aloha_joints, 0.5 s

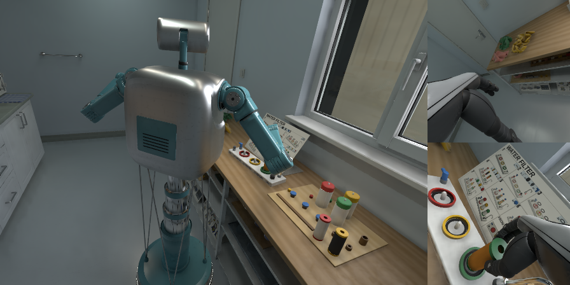R joints -7 44 -2 116 23 -68 36, 402 -388 131, -1 0 -100, 97 -25 -1, 34, tips 16 21 124, 24 70 125, 7 70 125. L joints -22 47 46 125 62 -83 1, 329 482 281, 0 0 -100, -100 0 0, 96, tips 15 12 123, 21 -106 124, 4 -106 125. Torso joints 428. Base. Camera -800 -471 741, 85 31 -43, 38 -92 8
[-0.381, 0.824, 0.800, 2.173, 1.076, -1.453, 0.014, 1.00, 0.015, 0.012, 0.123, 0.021, -0.106, 0.124, 0.004, -0.106, 0.125, -0.116, 0.772, -0.036, 2.022, 0.398, -1.185, 0.632, 0.35, 0.016, 0.021, 0.124, 0.024, 0.070, 0.125, 0.007, 0.070, 0.125, 0.428, 0.000, 0.000, 0.000]

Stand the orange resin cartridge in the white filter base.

[-0.382, 0.824, 0.801, 2.173, 1.077, -1.453, 0.014, 1.00, 0.015, 0.012, 0.123, 0.021, -0.106, 0.124, 0.004, -0.106, 0.125, -0.118, 0.763, -0.044, 2.005, 0.385, -1.166, 0.629, 0.20, 0.017, 0.034, 0.121, 0.023, 0.063, 0.124, 0.006, 0.065, 0.123, 0.428, 0.000, 0.000, 0.000]
